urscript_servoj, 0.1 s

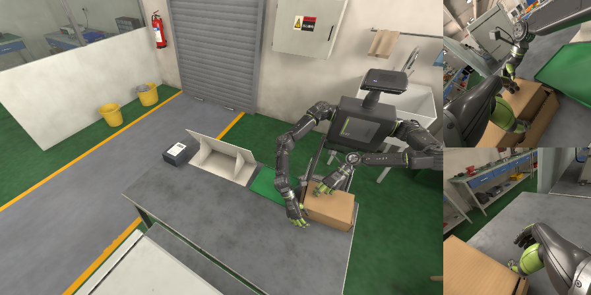R joints 67 27 -59 50 102 -57 8, 653 -119 853, -24 67 -70, 97 24 -10, 36, tips 15 22 125, 21 73 125, 4 73 125, -12 73 121, -27 75 109. L joints 108 11 -115 106 45 -50 97, 493 -96 902, 17 -17 -97, -88 41 -22, 73, tips 15 -2 124, 24 -90 125, 6 -90 125, -10 -40 66, -21 -39 59. Torso joints 338. Base. Camera 1277 -226 1825, -63 -37 -69, -48 88 -3
servoj([1.1765, 0.4759, -1.0257, 0.8653, 1.7787, -0.9885, 0.1457]) # right
rq_move(159) # right
set_thumb([0.015, 0.022, 0.125]) # right
set_index([0.021, 0.073, 0.125]) # right
set_middle([0.004, 0.073, 0.125]) # right
set_ring([-0.012, 0.073, 0.121]) # right
set_little([-0.027, 0.075, 0.109]) # right
servoj([1.8888, 0.1912, -2.0058, 1.8427, 0.7869, -0.8808, 1.6881]) # left
rq_move(61) # left
set_thumb([0.015, -0.002, 0.124]) # left
set_index([0.024, -0.090, 0.125]) # left
set_middle([0.006, -0.090, 0.125]) # left
set_ring([-0.010, -0.040, 0.066]) # left
set_little([-0.021, -0.039, 0.059]) # left
set_torso([0.338])
set_base([0.000, 0.000, 0.0000])

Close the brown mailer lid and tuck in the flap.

servoj([1.1745, 0.4801, -1.0288, 0.8789, 1.7746, -0.9838, 0.1585]) # right
rq_move(141) # right
set_thumb([0.018, 0.015, 0.125]) # right
set_index([0.021, 0.072, 0.124]) # right
set_little([-0.028, 0.075, 0.110]) # right
servoj([1.9129, 0.1602, -2.0131, 1.7897, 0.9580, -0.8523, 1.5851]) # left
rq_move(101) # left
set_thumb([0.013, -0.008, 0.124]) # left
set_index([0.023, -0.088, 0.125]) # left
